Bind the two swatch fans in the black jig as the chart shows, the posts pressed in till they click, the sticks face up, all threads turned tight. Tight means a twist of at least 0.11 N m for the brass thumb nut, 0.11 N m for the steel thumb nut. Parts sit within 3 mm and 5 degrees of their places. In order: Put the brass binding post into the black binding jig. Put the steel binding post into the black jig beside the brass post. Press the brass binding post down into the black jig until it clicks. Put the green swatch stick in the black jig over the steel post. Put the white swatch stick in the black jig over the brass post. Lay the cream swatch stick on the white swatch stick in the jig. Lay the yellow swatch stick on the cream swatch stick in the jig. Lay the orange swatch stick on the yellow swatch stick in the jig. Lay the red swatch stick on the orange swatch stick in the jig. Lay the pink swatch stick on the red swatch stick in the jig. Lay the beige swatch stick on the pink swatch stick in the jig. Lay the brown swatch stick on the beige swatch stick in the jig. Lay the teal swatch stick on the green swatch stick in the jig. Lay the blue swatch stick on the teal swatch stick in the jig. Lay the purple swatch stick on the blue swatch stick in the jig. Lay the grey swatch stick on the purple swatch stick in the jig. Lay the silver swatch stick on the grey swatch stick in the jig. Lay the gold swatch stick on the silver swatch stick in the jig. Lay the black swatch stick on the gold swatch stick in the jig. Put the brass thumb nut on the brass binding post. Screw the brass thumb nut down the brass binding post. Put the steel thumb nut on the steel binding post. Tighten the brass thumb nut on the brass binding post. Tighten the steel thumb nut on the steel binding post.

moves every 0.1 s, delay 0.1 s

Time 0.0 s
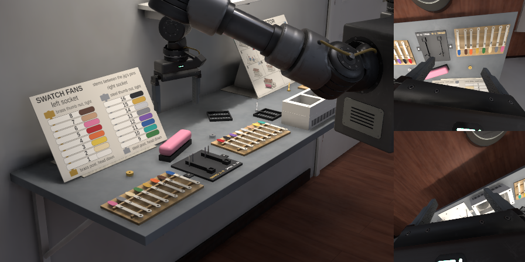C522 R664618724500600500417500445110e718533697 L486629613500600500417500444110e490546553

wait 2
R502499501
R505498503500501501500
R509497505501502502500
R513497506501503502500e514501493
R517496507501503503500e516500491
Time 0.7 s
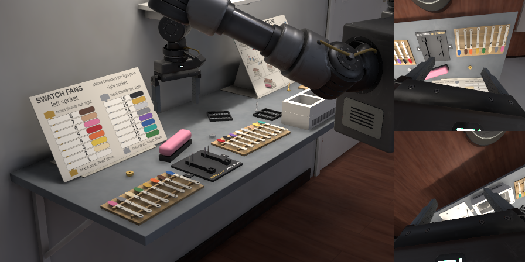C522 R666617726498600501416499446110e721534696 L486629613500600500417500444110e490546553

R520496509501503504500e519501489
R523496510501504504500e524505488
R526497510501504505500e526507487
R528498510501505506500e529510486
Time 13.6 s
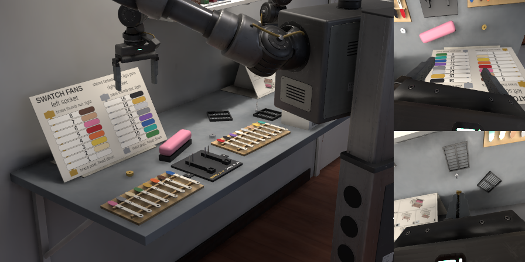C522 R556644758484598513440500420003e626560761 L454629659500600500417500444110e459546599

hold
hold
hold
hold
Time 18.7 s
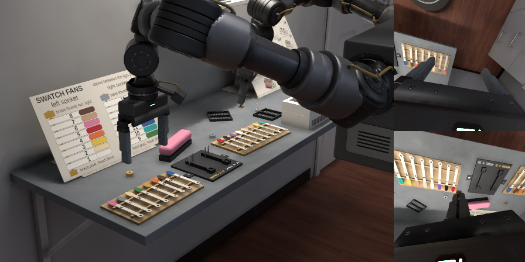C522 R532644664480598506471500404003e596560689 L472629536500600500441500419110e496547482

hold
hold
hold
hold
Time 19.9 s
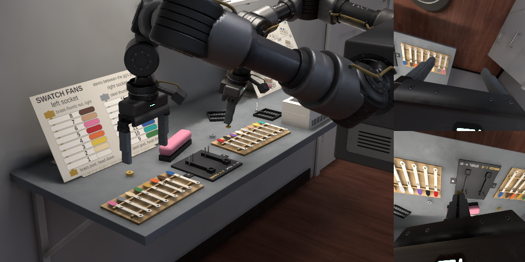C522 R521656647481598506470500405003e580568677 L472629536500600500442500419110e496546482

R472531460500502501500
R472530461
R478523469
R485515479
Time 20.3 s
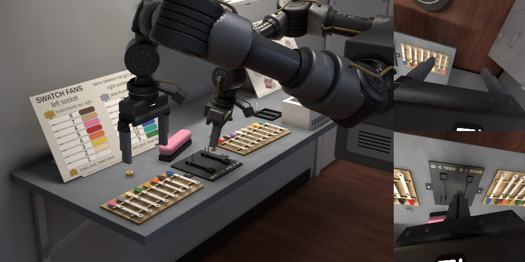C522 R508670630481598506468500405003e566580658 L472629536500600500442500419110e496546482

R493507491
R498503497500501500500
hold
hold
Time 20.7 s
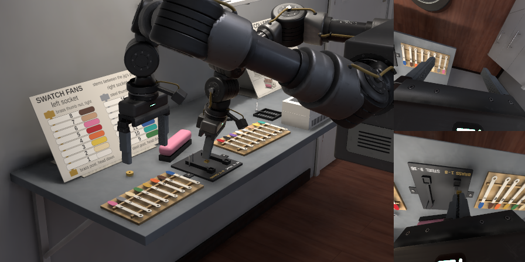C522 R506673626481598507467500406003e565582655 L472629536500600500442500419110e496546482

hold
hold
hold
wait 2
R505504499
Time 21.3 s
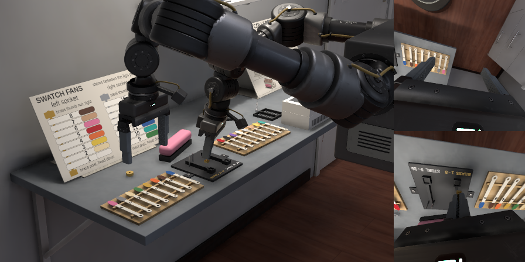C522 R506673626481598507467500406003e565582655 L472629536500600500442500419110e496546482

R509508497e502503505
R509511497e501505503
R506511498e500503500
R503509499e500505501
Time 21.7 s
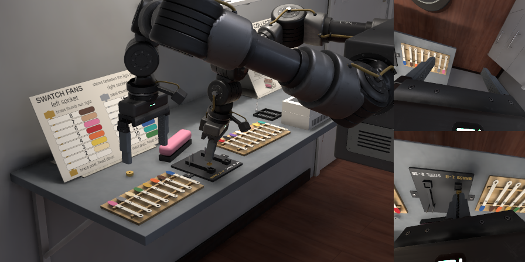C522 R508676625481598507467500406003e565584656 L472629536500600500442500419110e496546482

R501506500
R500504500
R500506500e500510501
R500509500e500513501
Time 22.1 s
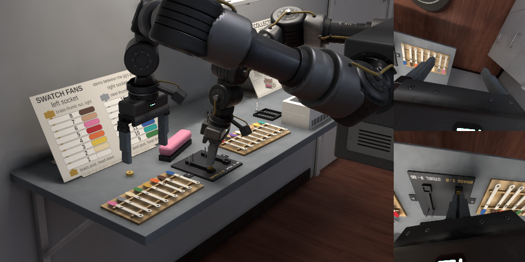C522 R509677625480598507467500406003e565585656 L472629536500600500442500419110e496546482

R500512500500500500500e500515501
R500514501500500500504
R499513500
R500511500
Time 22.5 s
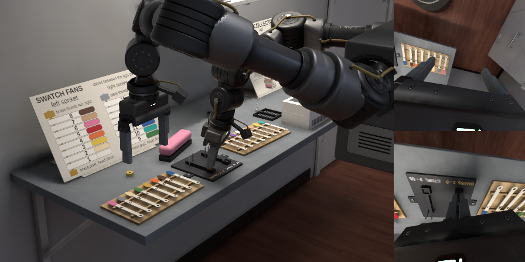C522 R509680625480598507467500406004e565589656 L472629536500600500442500419110e496547482

R499512500
hold
hold
hold
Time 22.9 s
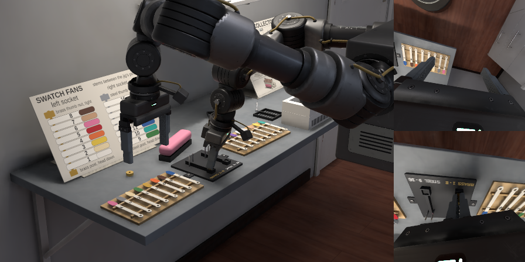C522 R509680625479598508467501406004e565589656 L472629536500600500442500419110e496547482

R500507500
R500502500
R500496500498500498500
R499491500498500496500
R497487501497500491500
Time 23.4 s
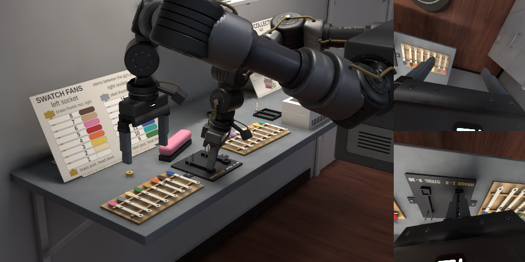C522 R509680625481598507467500406004e565589657 L472629536500600500442500419110e496547482

R496487501495500486500
R496491501495500486500
R497495501496500490500
R498497501
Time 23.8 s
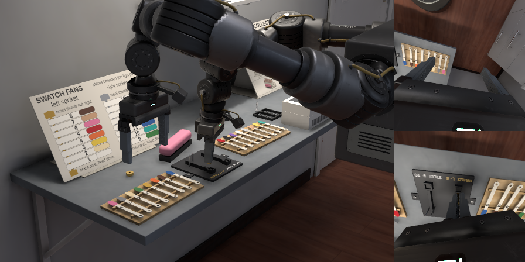C522 R508675625497600501467500406004e562586648 L472629536500600500442500419110e496547482

R500498501
hold
hold
hold
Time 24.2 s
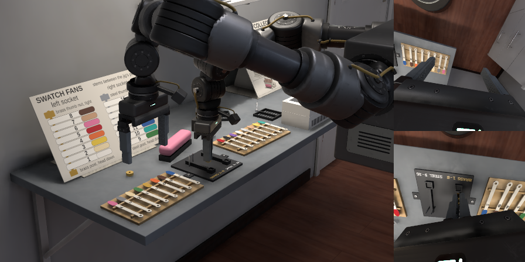C522 R507675626500600500467500406004e561586647 L472629536500600500442500419110e496547482

hold
hold
hold
R504504498
R507508497500500499500
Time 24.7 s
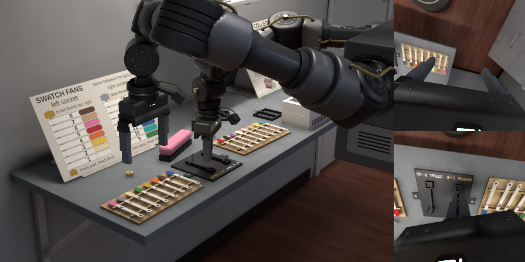C522 R507675626500600500467500406004e561586647 L472629536500600500442500419110e496547482

R507511497
R504510499
R501507499
R500504500
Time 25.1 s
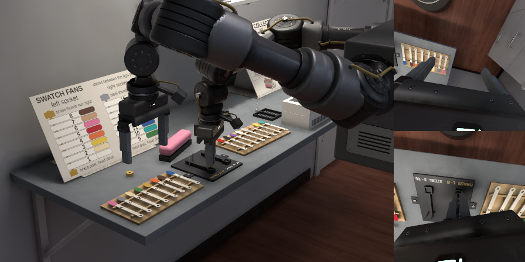C522 R509679625500600500467500406004e562589647 L472629536500600500442500419110e496547482

R500502500
R500503500
R500503500
R501503500
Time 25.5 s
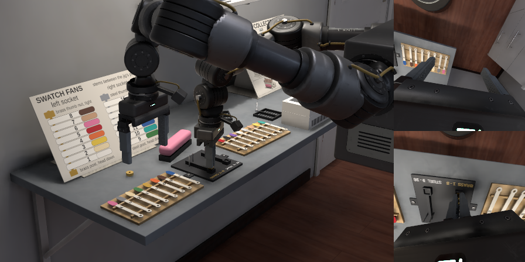C522 R509680624500600500467500406004e562590647 L472629536500600500442500419110e496547482

R501503500
R500504500
R500505500
R500507500
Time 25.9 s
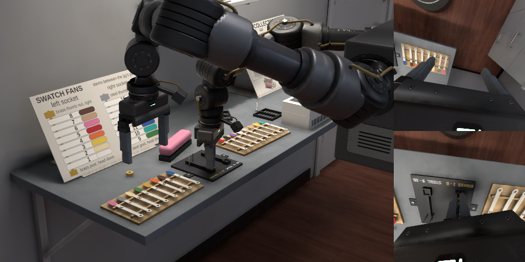C522 R509680625500600500467500406004e562590647 L472629536500600500442500419110e496547482

R500509500
R500511500
R500513500
R500514500
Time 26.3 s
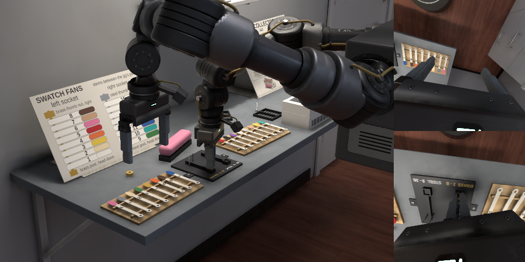C522 R509680625500600500467500406004e562590647 L472629536500600500442500419110e496547482

hold
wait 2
R500512500500501499500
R501510500500502499500
R501509500
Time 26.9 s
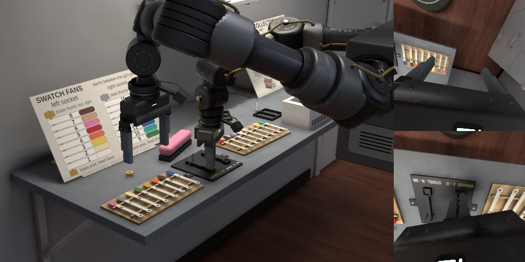C522 R509680625500600500466500406004e562590647 L472629536500600500442500419110e496547482

hold
R501506500
R501504500
R501505500
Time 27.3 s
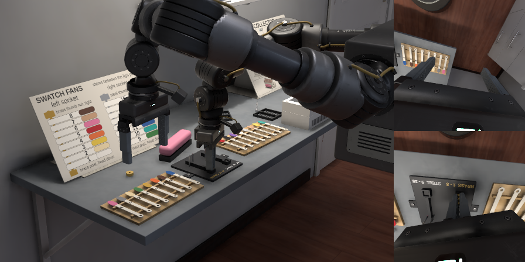C522 R509681625500600500465500406004e562591647 L472629536500600500442500419110e496547482

R501507500
R501508500
R501510500
hold
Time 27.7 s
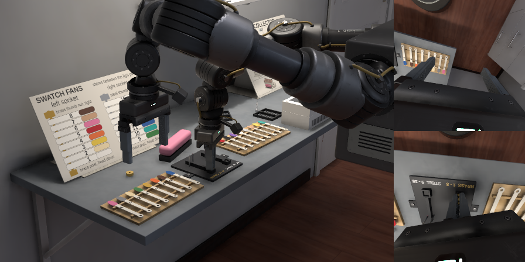C522 R509681625500600500465500406004e562591647 L472629536500600500442500419110e496546482

hold
hold
R501506500500500500490
R501502500
R501500500
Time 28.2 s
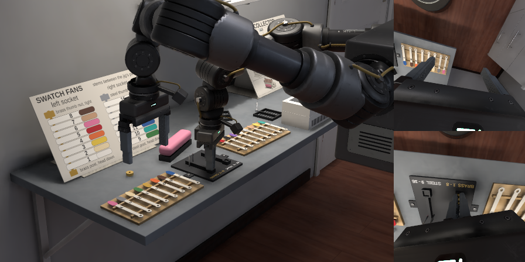C522 R509681625500600500465500406004e562591648 L472629536500600500442500419110e496547482

R501499500
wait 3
R501499500500500500517
hold
hold
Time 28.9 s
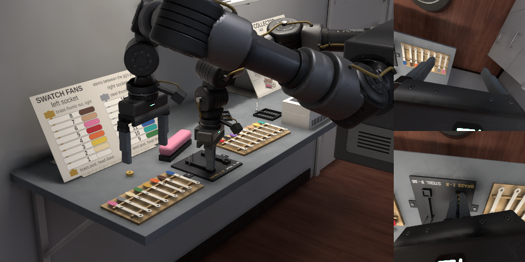C522 R509681625500600500465500406003e562591648 L472629536500600500442500419110e496547482

hold
R500500500
hold
R500499500
R500491500
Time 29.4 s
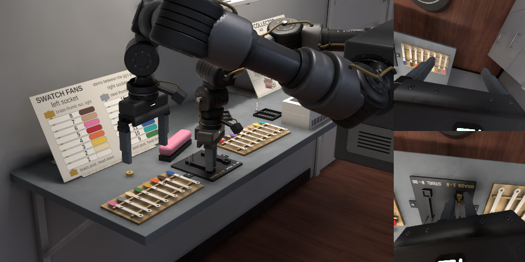C522 R510681625500600500465500406021e562591648 L472629536500600500442500419110e496547482

R501482503e501484504
R505475515500501500500
R511473530501503501507
R517481545501505502500e520481542
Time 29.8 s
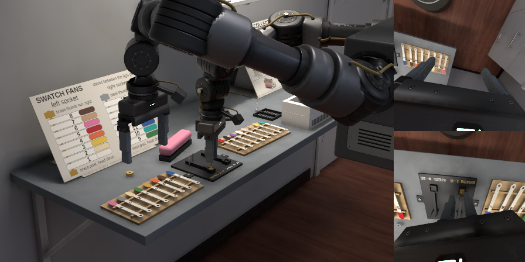C522 R510674628500600500464500407021e563586650 L472629536500600500442500419110e496546482

R521490555502506502500e525487548
R523498558502507502500e527494546
R522499558502507502500e529496544
R521499557502507503500e530495540
